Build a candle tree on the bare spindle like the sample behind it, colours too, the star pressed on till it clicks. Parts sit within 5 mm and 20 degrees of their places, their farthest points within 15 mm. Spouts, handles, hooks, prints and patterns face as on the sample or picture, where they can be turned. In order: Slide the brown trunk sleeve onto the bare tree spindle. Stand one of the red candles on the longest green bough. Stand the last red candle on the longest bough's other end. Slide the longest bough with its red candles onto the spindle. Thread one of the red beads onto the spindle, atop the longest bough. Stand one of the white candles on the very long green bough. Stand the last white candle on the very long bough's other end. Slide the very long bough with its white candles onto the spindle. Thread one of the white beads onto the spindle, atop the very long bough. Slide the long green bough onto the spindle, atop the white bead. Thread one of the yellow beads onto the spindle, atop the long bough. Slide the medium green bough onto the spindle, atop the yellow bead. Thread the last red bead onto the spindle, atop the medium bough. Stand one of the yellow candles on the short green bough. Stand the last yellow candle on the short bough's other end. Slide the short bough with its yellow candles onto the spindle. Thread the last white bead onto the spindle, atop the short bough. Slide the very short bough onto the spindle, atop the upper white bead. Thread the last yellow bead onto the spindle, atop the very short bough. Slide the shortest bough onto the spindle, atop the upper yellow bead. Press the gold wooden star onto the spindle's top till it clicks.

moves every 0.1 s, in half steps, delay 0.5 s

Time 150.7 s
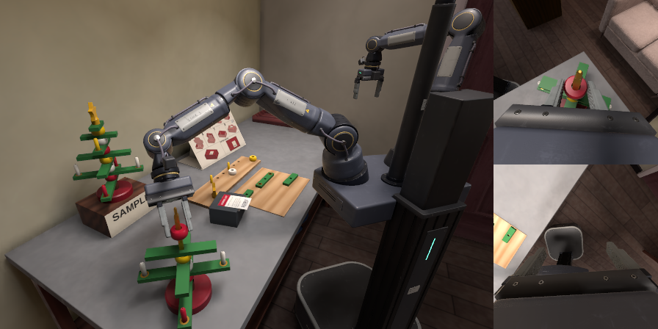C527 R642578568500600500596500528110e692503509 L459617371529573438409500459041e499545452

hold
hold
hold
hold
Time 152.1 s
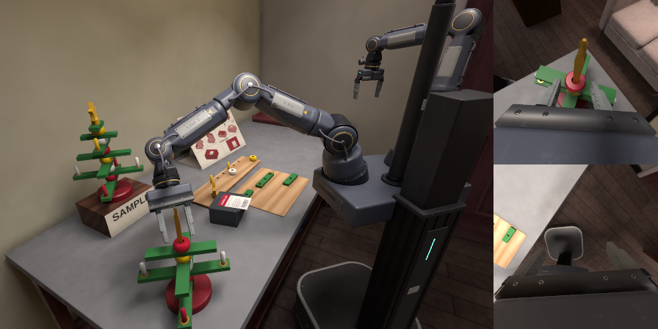C527 R642578568500600500596500528110e692503509 L456618377528573438409500460053e500544457

L500524610508524502500
L500522610508524502500
L502522608508524500500
L502522610508524500500
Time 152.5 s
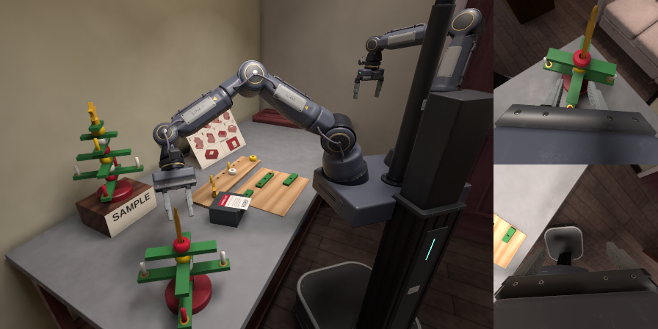C527 R642578568500600500596500528110e692503509 L455617396519575437404500471029e505535468

L502524612508524500500
L500524612508524500500
L500524612508524500500
L502522610508524500500e517500541
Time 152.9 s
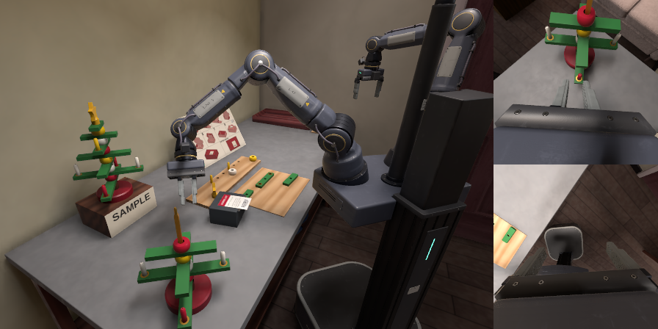C527 R642578568500600500596500528110e692503509 L455622419507579439401500488024e511530476

L502522612508526500500
L502522610508524500500
L502524610508524498500
L502522610508524498500
